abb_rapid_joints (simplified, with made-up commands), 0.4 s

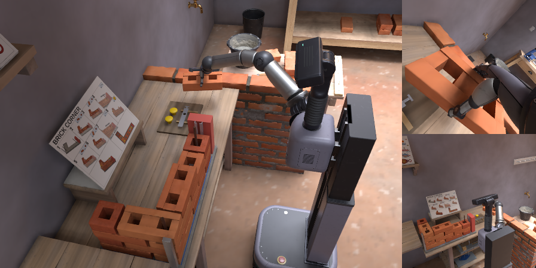R joints 129 34 6 60 -67 -47 90, 614 -472 175, 20 5 -98, 24 -97 -1, 81, tips 13 -11 102, 17 99 97, 3 99 99, -10 100 96. Torso joints 679. Base. Camera 179 995 1344, 21 -66 -72, -97 -23 -7
MoveAbsJ [128.6,33.9,6.1,59.8,-67.0,-47.1,89.8], v10, fine, tool0;
g_MoveTo 80.6;
Set_thumb [13.1,-10.7,101.7];
Set_index [17.4,99.4,96.7];
Set_middle [2.8,98.9,99.3];
Set_ring [-10.5,99.7,95.6];
Set_torso [679.3];
Set_base [0.0,0.0,0.0];

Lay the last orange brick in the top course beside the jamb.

MoveAbsJ [133.0,29.5,15.9,63.1,-66.8,-48.0,77.1], v300, fine, tool0;
Set_thumb [12.1,15.3,105.7];
Set_index [17.4,84.4,102.7];
Set_middle [3.2,88.6,101.4];
Set_ring [-9.8,96.2,97.2];
Set_base [-0.1,-0.2,0.0];
